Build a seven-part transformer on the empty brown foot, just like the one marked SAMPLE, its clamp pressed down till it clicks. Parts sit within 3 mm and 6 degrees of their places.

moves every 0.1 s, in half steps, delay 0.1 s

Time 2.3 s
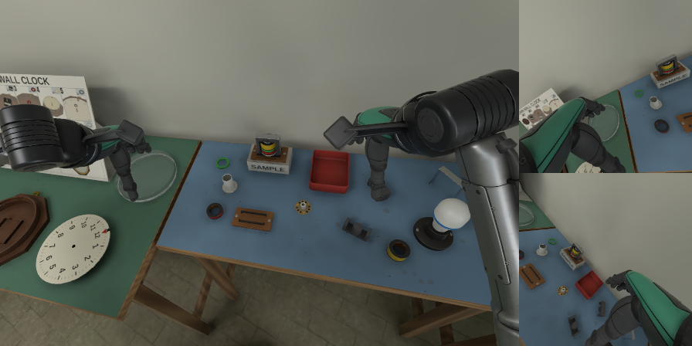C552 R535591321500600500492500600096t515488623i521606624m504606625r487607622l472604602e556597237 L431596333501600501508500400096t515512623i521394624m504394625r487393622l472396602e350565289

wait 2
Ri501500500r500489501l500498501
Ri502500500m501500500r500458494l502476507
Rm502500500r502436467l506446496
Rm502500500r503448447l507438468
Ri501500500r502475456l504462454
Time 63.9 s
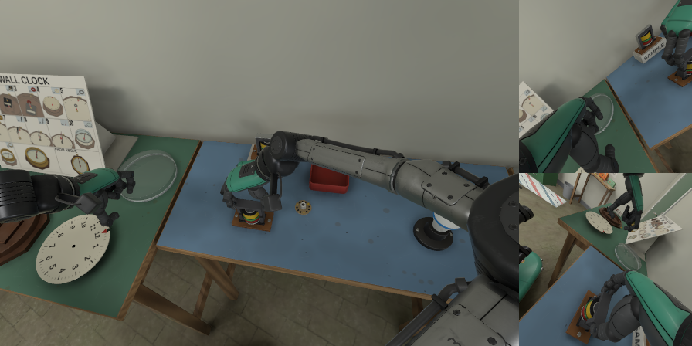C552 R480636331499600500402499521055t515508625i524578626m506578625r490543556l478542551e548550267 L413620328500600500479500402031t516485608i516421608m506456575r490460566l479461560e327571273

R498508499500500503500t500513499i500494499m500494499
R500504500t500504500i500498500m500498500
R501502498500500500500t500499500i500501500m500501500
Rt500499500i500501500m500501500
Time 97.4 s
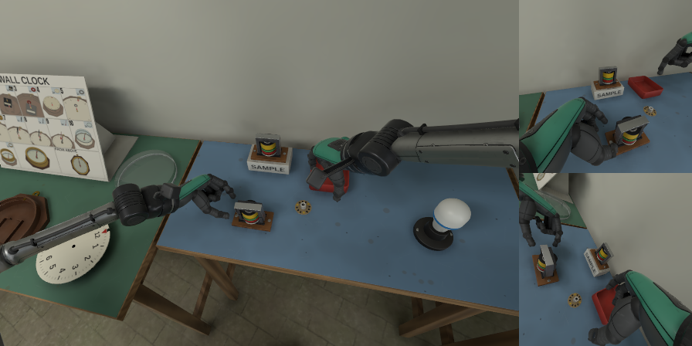C552 R523622335499600500457500590053t515500624i515593625m506544574r490540566l479539559e564520255 L466635336562578488477503403027t515482625i515424626m506456573r490459564l479461557e360592270

L503466500524548497500l500500501
L511472498527554500500r500501501l500500501
L521480495530556502500r500501501
R501500498 L523484495533558506500
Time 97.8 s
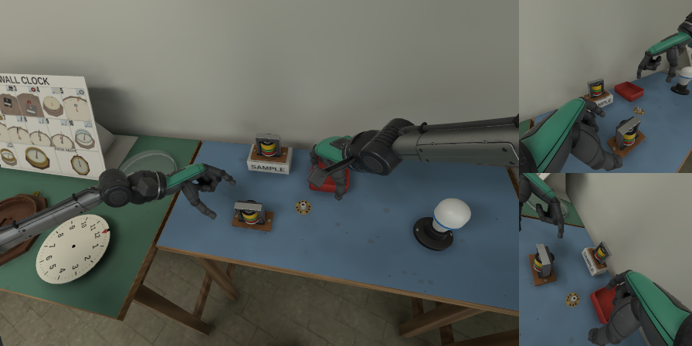C552 R524622336500600500458500591053t515500624i515593625m506544574r490540566l479539559e562519255 L465628336558579483454515413052t515499625i515407626m506456574r490459565l479461559e359588271

L525484493533558509500
L522484493534556512500
L523486492534554514500
L523488492534552517500
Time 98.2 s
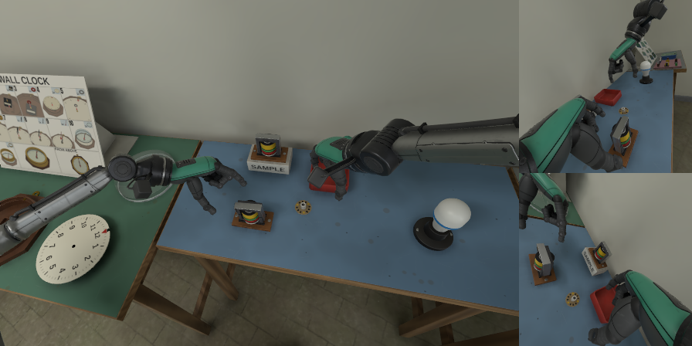C552 R524622336500600500458500591053t515500624i515593625m506544574r490540566l479539559e562518255 L469625335544588481420529447054t515500625i515407626m506456574r490460566l479461559e366592275

L526490491534550521500e542476534
L526490491534548524500
L529494491535548527500
L530500489535546527500
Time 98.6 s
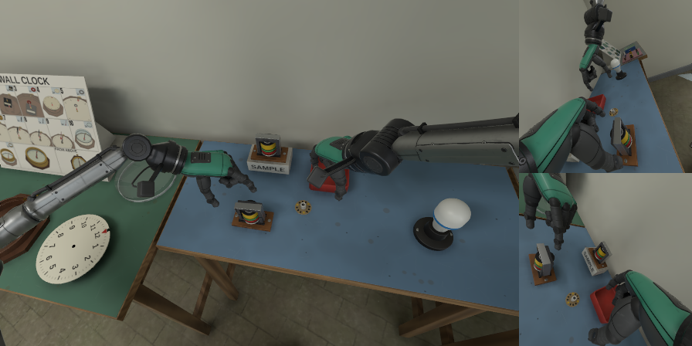C552 R524622336500600500458500591053t515500624i515593625m506544574r490540566l479539559e562519255 L474623333525596491404524486054t515500625i515407626m506456574r490460566l479461559e375589282

L527510490530538524500
L524516490523526519500
L516514494514514512500
L508510496
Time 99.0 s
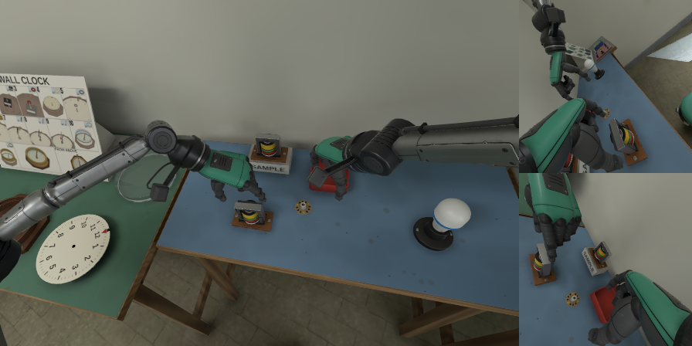C552 R524622336500600500458500591053t515500624i515593625m506544574r490540566l479539559e562519255 L478625332510599505401509514054t515500625i515407626m506456574r490460566l479461559e384585287

hold
L501502498
hold
hold
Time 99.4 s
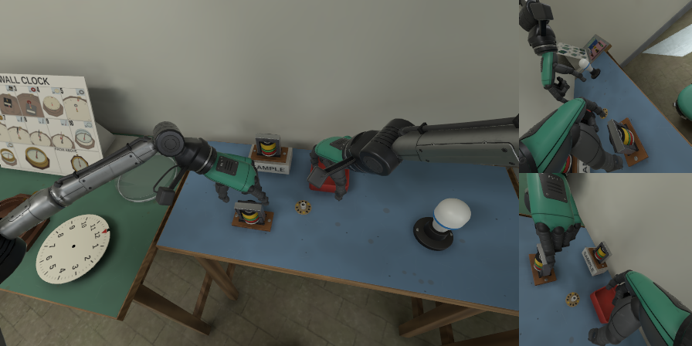C552 R524622336500600500458500591053t515500624i515593625m506544574r490540566l479539559e562519255 L480627331506599509402504518054t515500625i515407626m506456574r490460566l479461559e385585287

hold
hold
hold
L501498498
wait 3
L502508497i500499500
L503518495502500501500t500496500i500503500m500500499r500500499l500500499
L505528496t500499500i500500499m500500501r499500500l500499500
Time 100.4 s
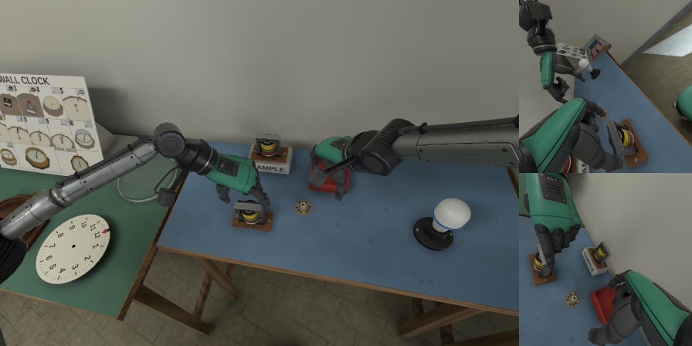C552 R524622336500600500458500591053t515500624i515593625m506544574r490540566l479539559e562519255 L480628331506599509402504518054t515500625i515406626m506456574r490460566l479461559e385585287

L503530500t500498500i500501500m499500500r499500500e503506500
L502524501t500492500i500507500m500500498r500500499l500500499
L500512500t500499500i500503500m500500499r501500500l501500500
Lt500494500i500508500m500500499r501500499l501500499
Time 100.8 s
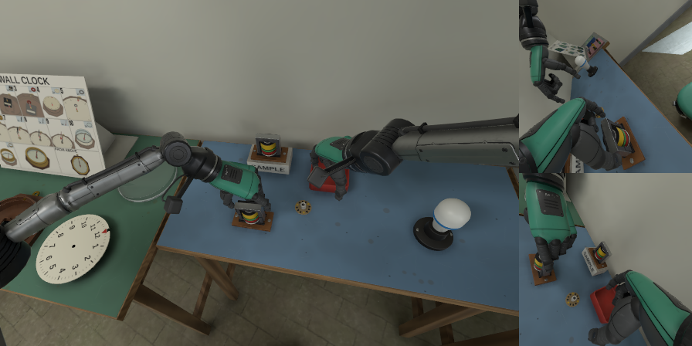C552 R524622336500600500458500591053t515500624i515593625m506544574r490540566l479539559e562519255 L481633331506599509402504518046t515495625i515412626m506456573r490460565l478461559e386586287

Lt500504500i500496500m500500502r500500501l500500501
L500500500
Lt500503500i500503500m500500501
Lt500502500i500505500
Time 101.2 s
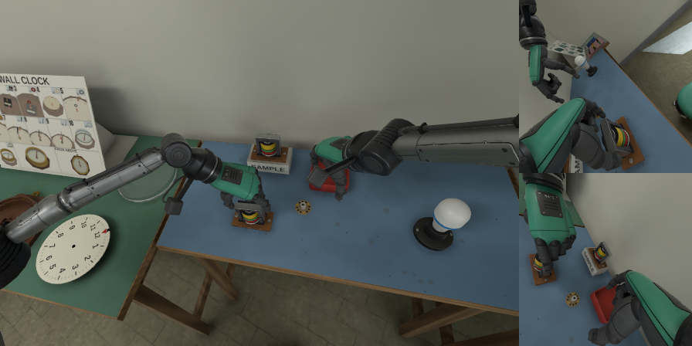C552 R524622336500600500458500591053t515500624i515593625m506544574r490540566l479539559e562519255 L481633331506599509402504518050t515498625i515410626m506456574r490460566l478461559e386587287

Lt500500499i500499500
Lt500493500i500502500m500500499r500500499l501500499
Lt500499500i500501500m501500500r500500499l501500500
Lt500495500m500500501r500500501
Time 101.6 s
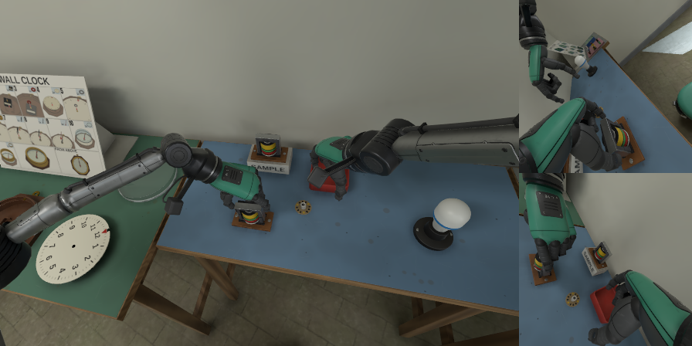C552 R524622336500600500458500591053t515500624i515593625m506544574r490540566l479539559e562519255 L481633331506599509402504518045t515495624i515414626m506456574r490460566l479461559e386587287

Lt500501500i500503500m500500501r500500501
Lt500501500
hold
Lt500496500m500500499r500500499
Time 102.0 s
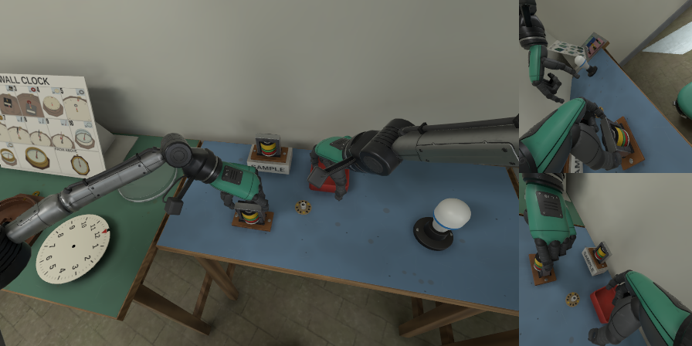C552 R524622336500600500458500591053t515500624i515593625m506544574r490540566l479539559e562519255 L481633331506599509402504518044t515496625i515417626m506456575r490460566l479461560e386587287

Lt500490500i500507499m500500497r500500497l500500498
Lt501484500i501512499
Li501513499m500500497r500500497l501500497
Lt500484499i501514499m500500497r500500497
Lm500500497r500500497l501500497
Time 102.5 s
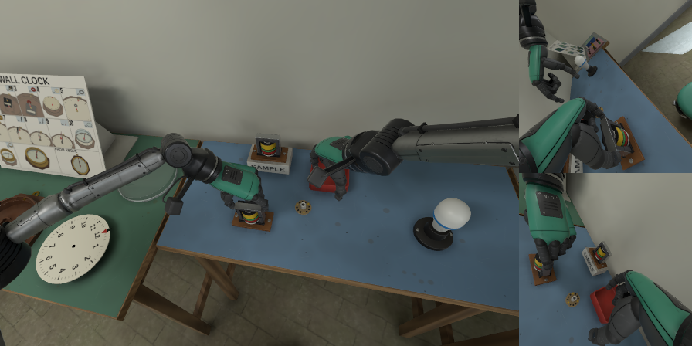C552 R524622336500600500458500591053t515500624i515593625m506544574r490540566l479539559e562519255 L481633331506599509402504518041t515493625i515418626m506456572r490460564l479461557e386587287

Lt501485499m500500497r500500497
Li501515498m500500497r500500497l500500498
Lm500500497l500500498
Lm500500497r500499497l500500498
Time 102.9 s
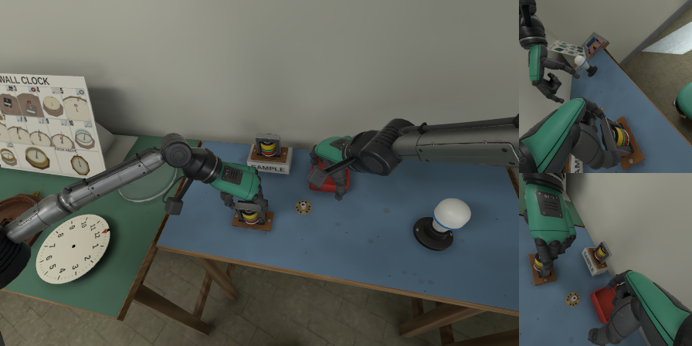C552 R524622336500600500458500591053t515500624i515593625m506544574r490540566l479539559e562519255 L481633331506599509402504518040t515493625i515418626m506456568r490460561l479461555e386587287

hold
Lt500484499i501514499m500500497l500499499
hold
Lm500499498r499499499l500499499
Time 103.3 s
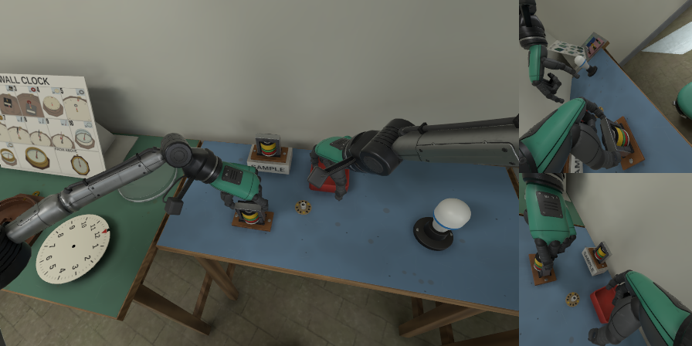C552 R524622336500600500458500591053t515500624i515593625m506544574r490540566l479539559e562519255 L481633331506599509402504518041t515493625i515418625m506456564r490459557l479460552e386587287

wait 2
L500496500r500499499l500499499
L500494500
L502494504496502502500
L504496505491502506500
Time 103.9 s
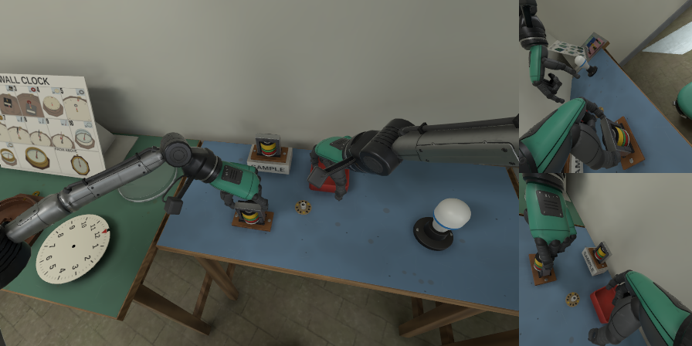C552 R524622336500600500458500591053t515500624i515593625m506544574r490540566l479539559e562519255 L481633331506599509402504518041t515493625i515418626m506455563r490458556l478459551e386587287

L504498508487504508500
L504498508487504508500
L502498504491502506500
L500498500496500502500
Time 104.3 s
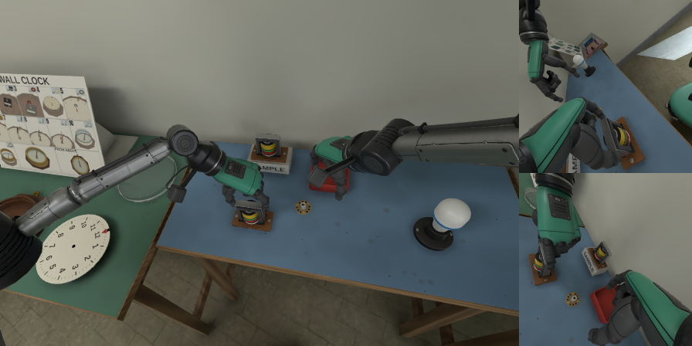C552 R524622336500600500458500591053t515500624i515593625m506544574r490540566l479539559e562519255 L481632332502600503402501520041t515492624i515418626m506455563r490458556l478458551e391586289

hold
hold
hold
L500502500
L501504498498498499500
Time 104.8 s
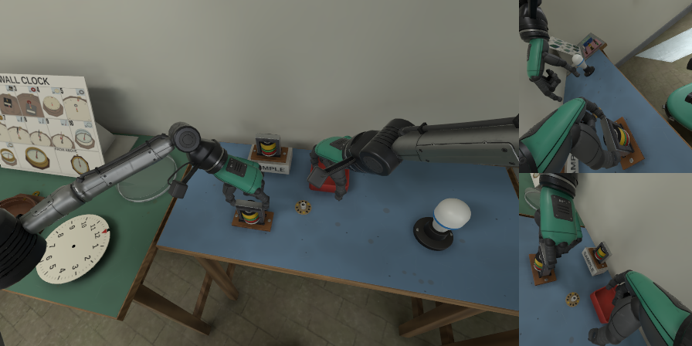C552 R524622336500600500458500591053t515500624i515593625m506544574r490540566l479539559e562519255 L481632332500600500402500520041t515492624i515418626m506455563r490458556l478458551e392586289

L501504498
L500504500
L500504500
L500504500
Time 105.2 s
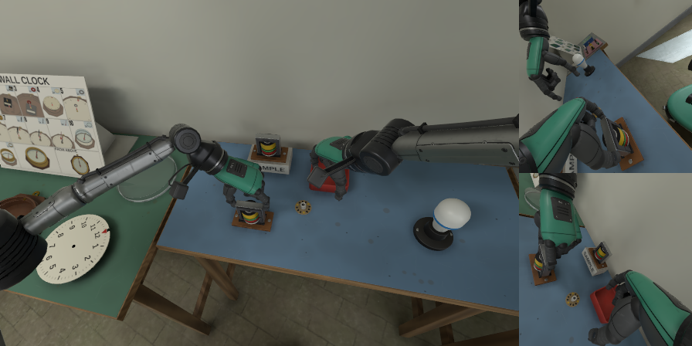C552 R524622336500600500458500591053t515500624i515593625m506544574r490540566l479539559e562519255 L481633332501600499402501519041t515492624i515418626m506455563r490458556l478458551e392586289

hold
hold
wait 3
L498502499t501476497i503524496m500500501l500500501
L498506499t502464493i504535491
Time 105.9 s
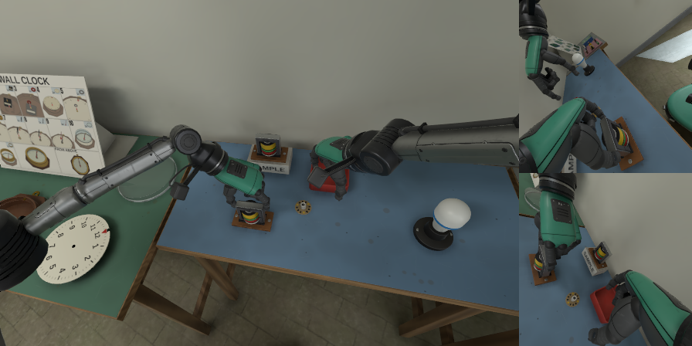C552 R524622336500600500458500591053t515500624i515593625m506544574r490540566l479539559e562519255 L481634332501600499402501519041t515492624i515418626m506455563r490458556l478458551e392586289

L500508500r500499500
L501512498t502465494i503534492l501500500
L500514500t502468495i503530493m500500499
L498516499t502472496i503527495
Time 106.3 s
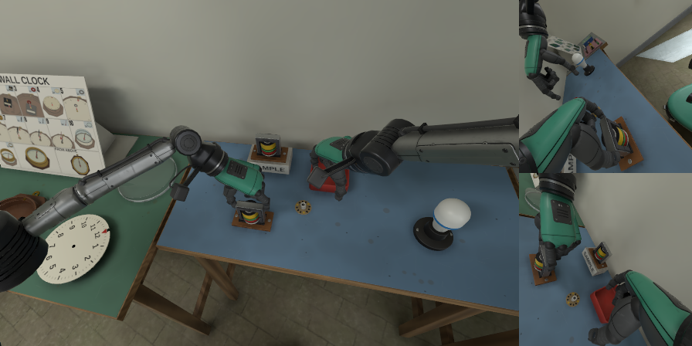C552 R523622335500600500458500591053t515500624i515593625m506544574r490540566l479539559e562519255 L482634332501600499402501519040t514492624i514419625m506455563r490457556l478458551e392587289

Lt502475497i503523496
Lt502478498i503520497
Lt502480498i502519497
hold
Lt501478498i501521497
L498514499
hold
Lt502478498i502519498
hold
L498516499t502480498
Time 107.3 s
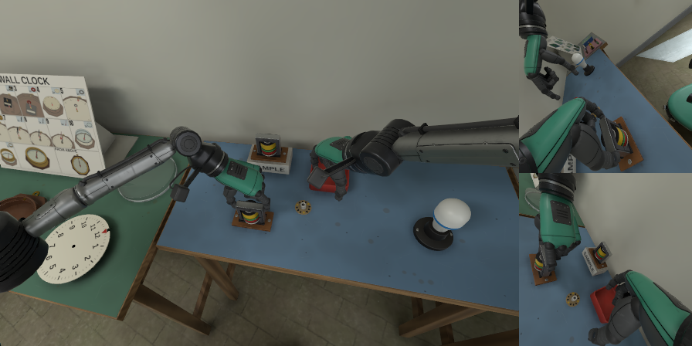C552 R524622335500600500458500591053t515500624i515593625m506544574r490540566l479539559e562519255 L482635332501600499402501519041t514493624i514419625m506455563r490457556l478458551e392587289

L498518499
L498520499
L500520500
Li502518498
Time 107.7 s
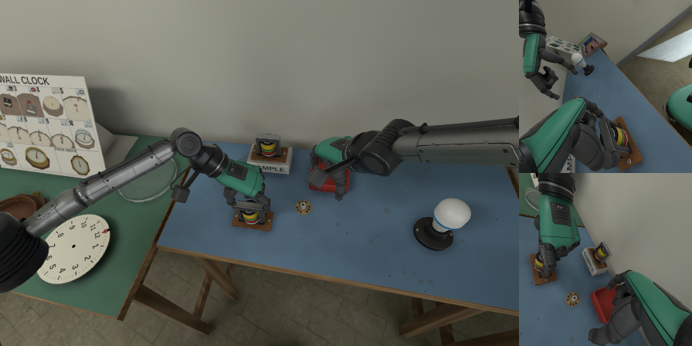C552 R524622335500600500458500591053t515500624i515593625m506544574r490540566l479539559e562519255 L482636332501600499402501519041t515493624i514419625m506455563r490457556l478458551e392587289

Li502519498
L498508499t501480499i502518498
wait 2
L498504499
L498500499t501484499i502515498
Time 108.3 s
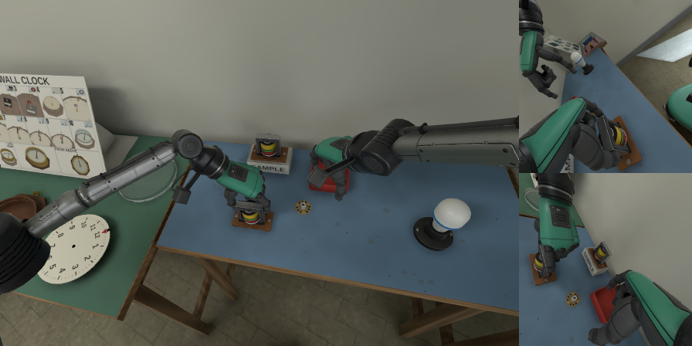C552 R524622335500600500458500591053t515500624i515593625m506544574r490540566l479539559e562519255 L482637332501600499402501519041t515493624i515419625m506455563r490457556l478458551e392588289

Lt500495500i500505500
L500500500t500501500i500499500
Lt500502500
Lt500502500i500499500
Lt500502500i500498500
Lt500505500i500493500m500500502r500501501l500501501
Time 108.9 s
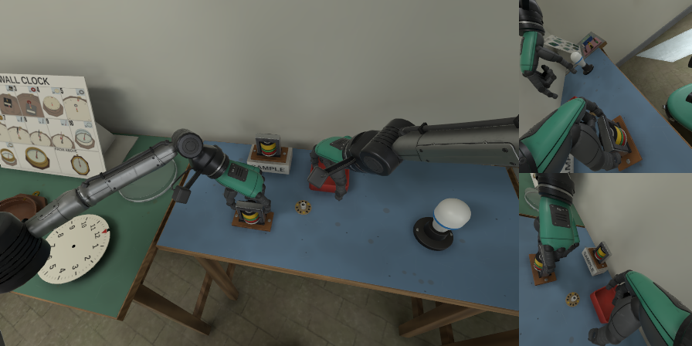C552 R524622336500600500458500591053t515500624i515593625m506544574r490540566l479539559e562519255 L481636332501600499402501519044t515495624i515416625m506455563r490457556l478458551e392588289

Lt500505500i500492500m500501506r500502504l500502504
Lt500502500m500502507r500501503l500501503
Lm500501507r500501507l501502503
Lm500500506r500501505l501501504
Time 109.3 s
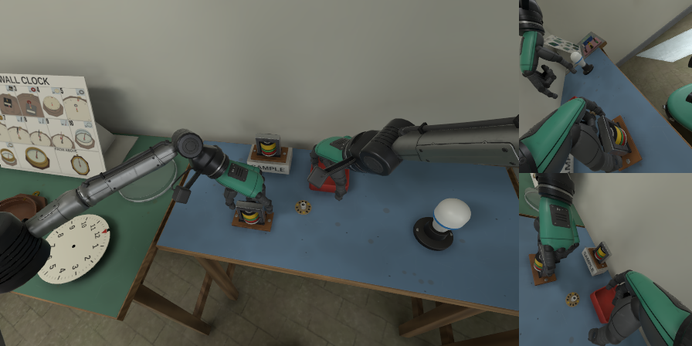C552 R524622336500600500458500591053t515500624i515593625m506544574r490540566l479539559e562519255 L481637332501600499402501519052t515499624i515408625m506457569r490459560l478460554e392588289

Lr500501505
L498498499
L498490499m500500501r500500502l500500502
L500480500
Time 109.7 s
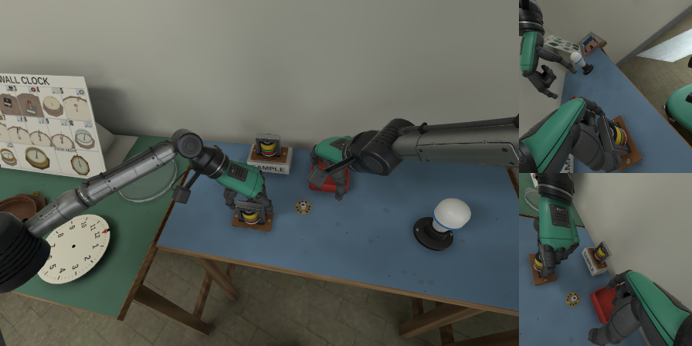C552 R524622336500600500458500591053t515500624i515593625m506544574r490540566l479539559e562519255 L481637332501600499402501519051t515499624i515408625m506457573r490460565l479461558e392588289

L500470500
L500464500
L499470502e498480503
L500482500
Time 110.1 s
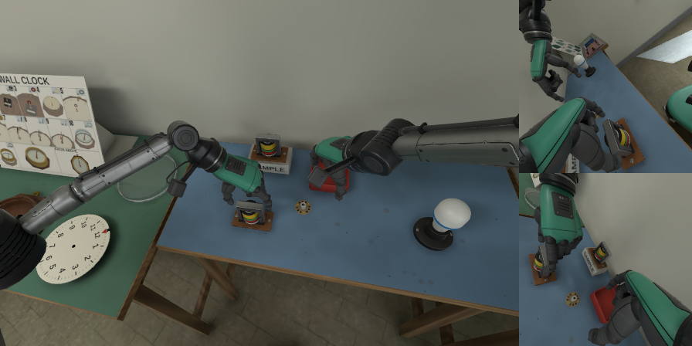C552 R524622336500600500458500591053t515500624i515593625m506544574r490540566l479539559e562519255 L481630332501600499402501519051t515499624i515408625m506457574r490460566l479461559e392586289

hold
hold
Lt500496500i500503500
Lt500491500i500509500
Lt500487500i500512500
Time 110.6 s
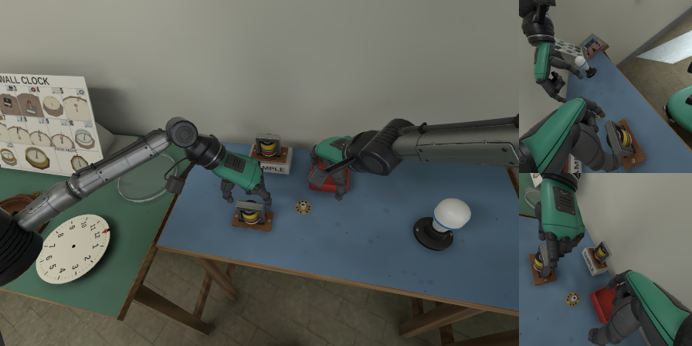C552 R524622336500600500458500591053t515500624i515593625m506544574r490540566l479539559e562519255 L481629332501600499402501519050t515498624i515409625m506457574r490460566l479461559e392584290

Lt500488500i500512500
Lt500489500i500512500
Lt501497500i501505500
Lt501484497i502517497m500500498r500500498l500499498
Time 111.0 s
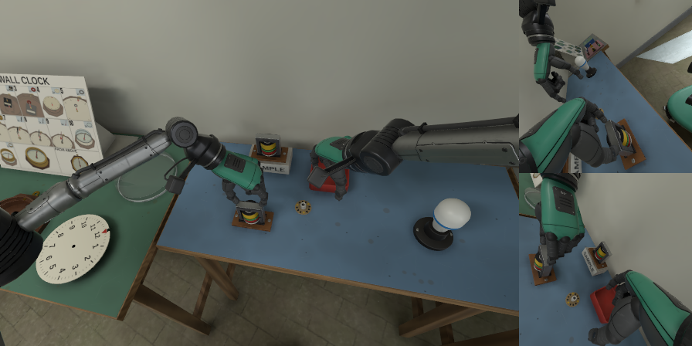C552 R524622336500600500458500591053t515500624i515593625m506544574r490540566l479539559e562519255 L481629332501600499402501519027t515482624i515425625m506457574r490460566l479461559e392584290

Lt500499500i500502500m500500501r499500500l501500500
Lm500500501r499500500l500500501
Lt500504501r500500501
hold
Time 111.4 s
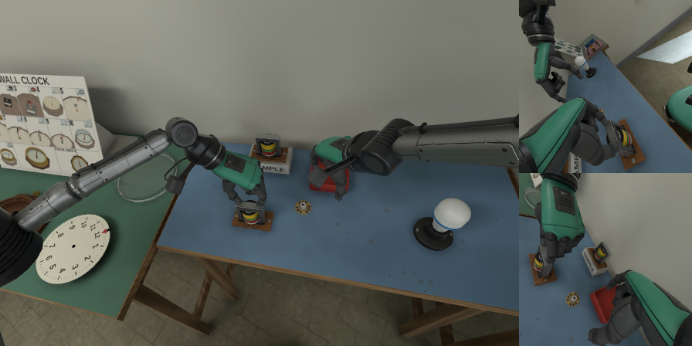C552 R524622336500600500458500591053t515500624i515593625m506544574r490540566l479539559e562519255 L481629332501600499402501519021t515479624i515429625m506457574r490460566l479461559e392584290

Lt500499500
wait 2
L498502499
L498506499
L500508500
L500508500
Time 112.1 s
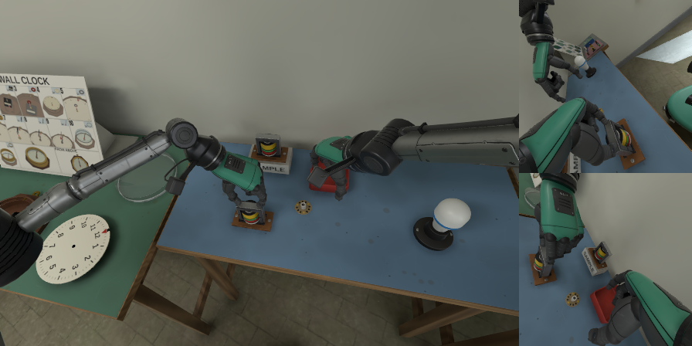C552 R524622336500600500458500591053t515500624i515593625m506544574r490540566l479539559e562519255 L481630332501600499402501519022t515479624i515428625m506457574r490460566l478461560e392584289

L500508500
L500512500
L500516500
L498518499
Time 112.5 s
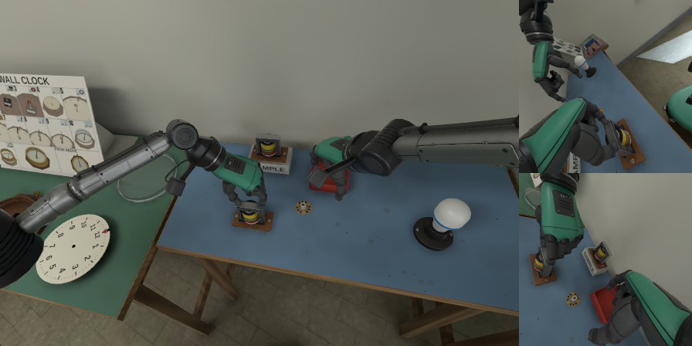C552 R524622335500600500458500591053t515500624i515593625m506544574r490540566l479539559e562518255 L481630332501600499402501519022t515479624i515428625m506457574r490460566l478461560e392585289

L497520500
Lt500499501
hold
Lt500497500i500503500l501500499
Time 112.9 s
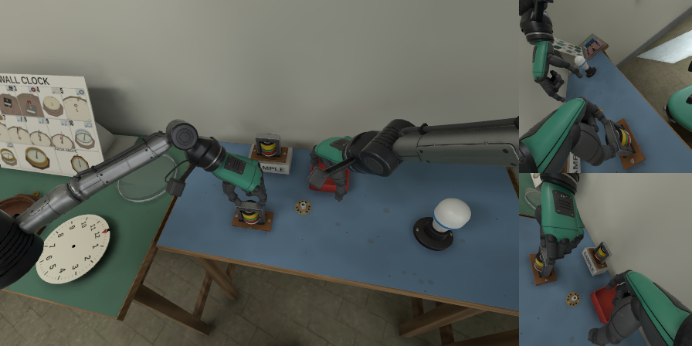C552 R524622335500600500458500591053t515500624i515593625m506544574r490540566l479539559e562518255 L481630332501600499402501519022t515479624i515428625m506457574r490460566l478461560e392585289

Lt500492499i500507499m500500497r500500498l501500498
Lt501491498i501508499r500500497l501500497
Lt500493499i500506499m500500497
Lt500495499i500503500m500500497r500500497l500500497
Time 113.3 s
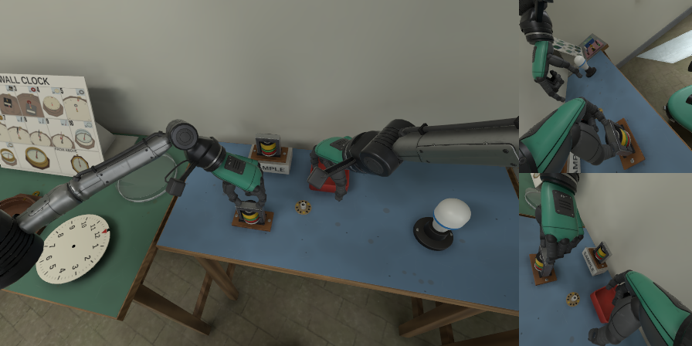C552 R524622335500600500458500591053t515500624i515593625m506544574r490540566l479539559e562518255 L481630332501600499402501519020t515479624i515430625m506457572r490460564l479461558e392585289

Lt500498500i500499500m500500497r500500497
L500522500r500499498l500499499
L500524500t500501500r500499500
L498526499i500497501m500500501l500500501
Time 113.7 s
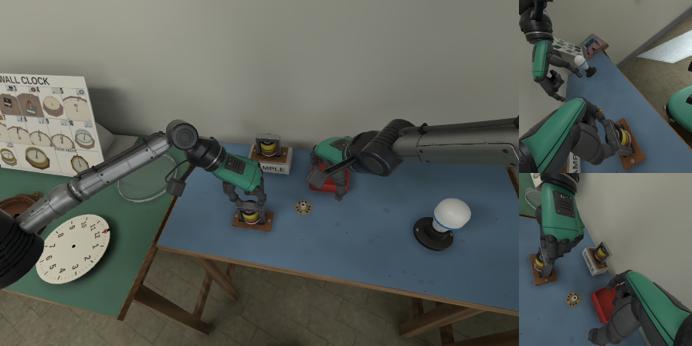C552 R523622335500600500458500591053t515500624i515593625m506544574r490540566l479539559e562519255 L481631332501600499402501519017t516476624i516432624m506457569r490459561l479460555e392585289

L498528499m500500502r500500502
Ll500500502
Lt499501501m500500502
Lr500500501
hold
Lm500500501
Lr500500501
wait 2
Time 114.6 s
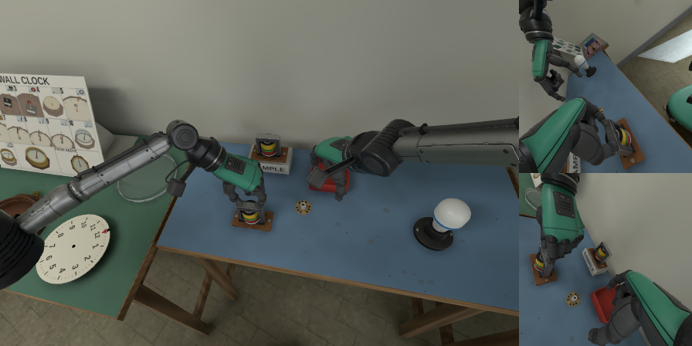C552 R523622335500600500458500591053t515500624i515593625m506544574r490540566l479539559e562518255 L481631332501600500402501519016t516476623i516432624m507457572r490459564l478460558e392585289

L500530497
L500534497
Ll501501501
L498532499
L498526499
L498518499
L498510499
L498502499
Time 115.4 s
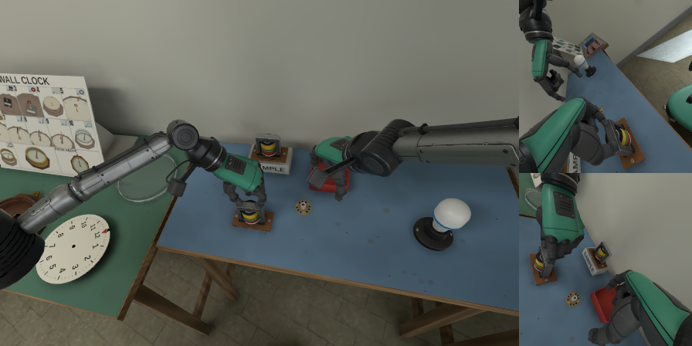C552 R524622335500600500458500591053t515500624i515593625m506544574r490540566l479539559e562519255 L481631332501600500402501519016t516476624i515433624m507457572r490459565l479461559e392585289

L498496499
L500490497
L500488497t500502500i500497500m500500502r500500501l500500501
Lt500503500i499497500
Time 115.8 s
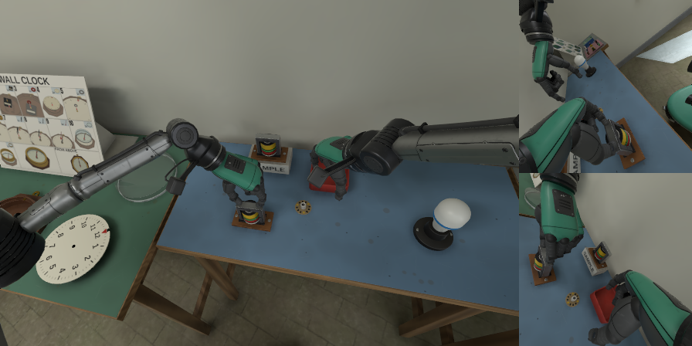C552 R524622336500600500458500591053t515500624i515593625m506544574r490540566l479539559e563519255 L481630332501600499402501519018t515477624i516430625m507457572r490459565l479461559e392585289

Lt500509500i499492500
Lt500513500i500487500
Lt500517500i500483500
Lt500513500i500487500
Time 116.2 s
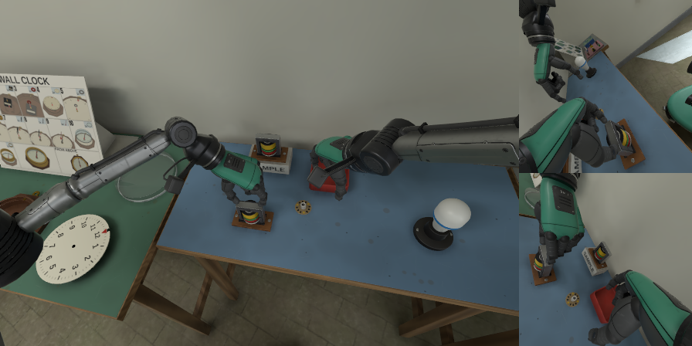C552 R524622336500600500458500591053t515500624i515593625m506544574r490540566l479539559e562519255 L481629332501600499402501519030t515485624i515422625m507457574r490459566l479461559e391584289

hold
hold
hold
hold
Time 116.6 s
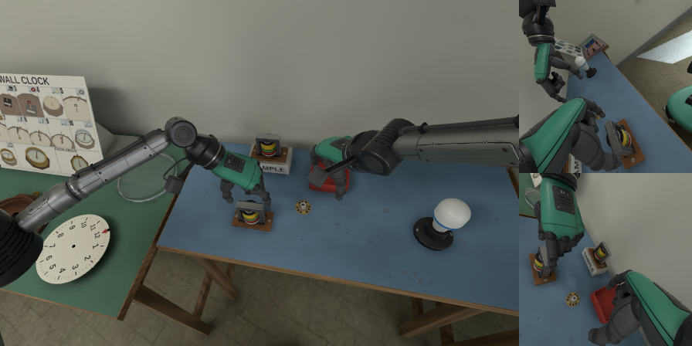C552 R524622336500600500458500591053t515500624i515593625m506544574r490540566l479539559e562518255 L481629332501600499402501519050t515498624i515409625m507457574r490459566l479461559e391584289

hold
L500500500
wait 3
L500508500
L502514501
L503522500
L501524498
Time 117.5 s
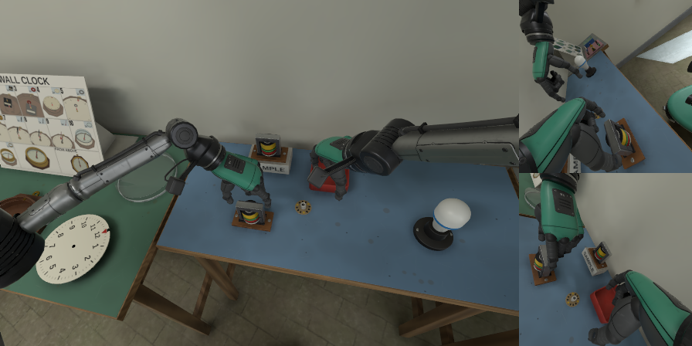C552 R524622336500600500458500591053t515500624i515593625m506544574r490540566l479539559e562519255 L481630332501600499402501519050t515498624i515409625m507457574r490459566l479461559e392585289

L501520498
L500510500
hold
hold
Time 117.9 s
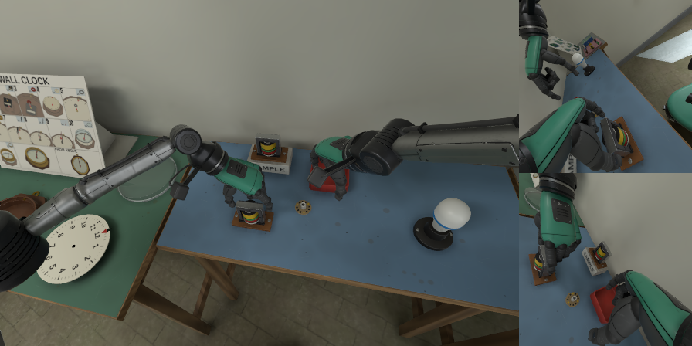C552 R524622336500600500458500591053t515500624i515593625m506544574r490540566l479539559e562518255 L481634332501600499402501519050t515498624i515409625m507457574r490459566l479461559e392587289

Lt500496500i500503500
Lt500494500i500505500
Li500505500
Lt500495500i500505500
Lt500501500i500505500
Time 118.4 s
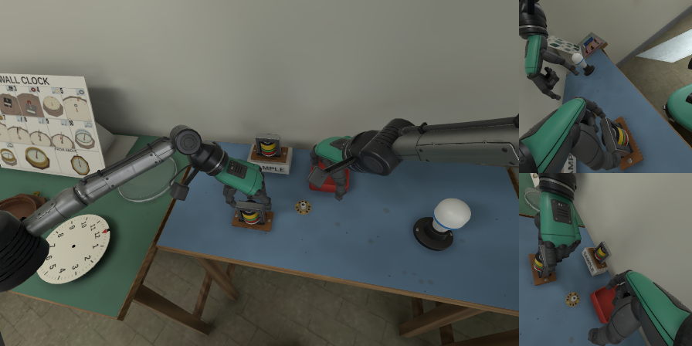C552 R524622336500600500458500591053t515500624i515593625m506544574r490540566l479539559e562519255 L481634332501600499402501519044t515494624i515413625m507457574r490459566l479461559e392587289

Lt500498500i500502500
Lt501493500i501505500m500499499r500500499l500500499
Lt501486500i501510500m500500497r500500497l500500497
Lt501484499i501513499l501500497
Lm500500497r500500497
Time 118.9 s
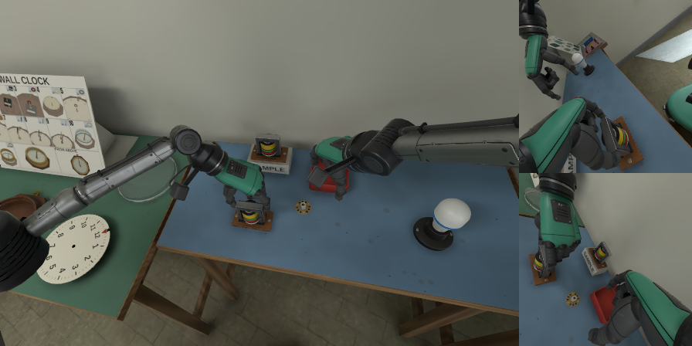C552 R524622336500600500458500591053t515500624i515593625m506544574r490540566l479539559e562519255 L481634332501600499402501519041t515493624i515417625m507457573r490459565l479461559e392587289

Lt501483499i501514499m500500497r500500497l501499497
Lm500500497
Lm500500497r499500497
Lm500500497r499500497l500500498
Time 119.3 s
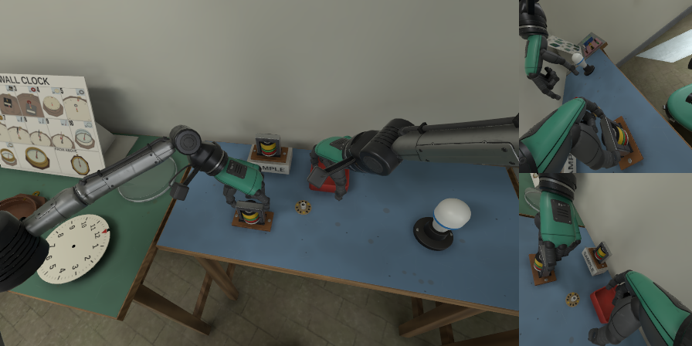C552 R524622336500600500458500591053t515500624i515593625m506544574r490540566l479539559e562519255 L481634332501600499402501519040t515492624i515417625m507457568r491459560l479460554e392587289

hold
Lm500500497r500499497l500499498
hold
L500496500
L500494500m500499498r500499499l500499499
